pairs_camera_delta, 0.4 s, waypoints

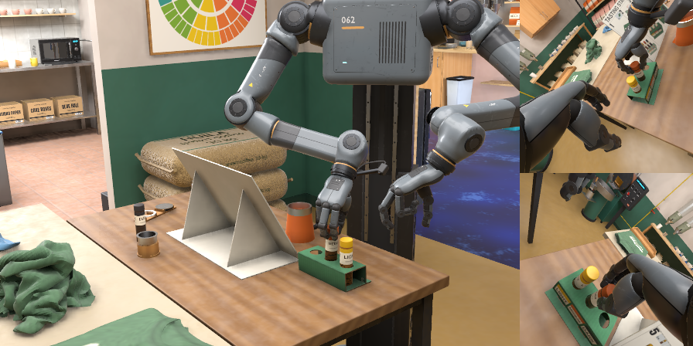R 184 146 1475, -4 96 29, -55 23 -81, 20, tips 16 29 123, 25 62 124, 6 67 124, -14 43 56. L 326 106 1323, 3 97 26, 100 -3 -2, 62, tips 17 -7 124, 27 -86 125, 6 -87 125, -13 -40 66. Base. Camera 1459, -3 -96 -26

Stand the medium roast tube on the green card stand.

R: position x=+1 y=+9 z=+3 rotation rx=+0.0 ry=+0.0 rz=-0.1 grip=-15 thumb thumb_x=+2 thumb_y=+21 thumb_z=-6 index index_x=+0 index_y=-6 index_z=-2 middle middle_x=+0 middle_y=-13 middle_z=-5 ring ring_x=+0 ring_y=-1 ring_z=+1 | L: position x=+0 y=+0 z=+0 grip=+1 thumb thumb_x=+0 thumb_y=+0 thumb_z=+0 index index_x=+0 index_y=+0 index_z=+0 middle middle_x=+0 middle_y=+0 middle_z=+0 ring ring_x=+0 ring_y=+0 ring_z=+0 | base forward=+0 left=+0 turn_left=+0.0
